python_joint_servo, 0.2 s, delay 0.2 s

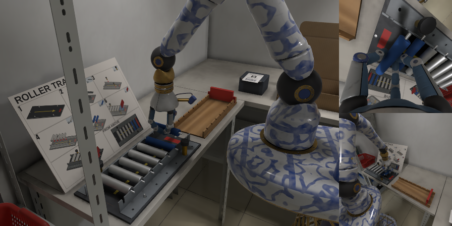R joints -9 24 -10 121 7 35 -81, 444 3 69, 0 -1 -100, 25 97 -1, 15, tips 0 -27 147, 1 6 145, -11 6 142. Torso joints 509. Base. Camera 186 778 562, 26 -85 -46, -96 -29 -2
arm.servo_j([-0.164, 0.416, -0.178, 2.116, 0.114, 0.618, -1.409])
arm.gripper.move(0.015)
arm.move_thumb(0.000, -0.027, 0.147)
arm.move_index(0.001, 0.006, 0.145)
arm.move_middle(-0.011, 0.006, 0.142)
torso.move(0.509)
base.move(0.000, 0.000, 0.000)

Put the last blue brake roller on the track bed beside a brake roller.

arm.servo_j([-0.177, 0.395, -0.175, 2.170, 0.099, 0.538, -1.418])
arm.gripper.move(0.000)
arm.move_thumb(0.000, 0.001, 0.132)
arm.move_index(-0.009, -0.019, 0.131)
arm.move_middle(-0.003, -0.007, 0.135)
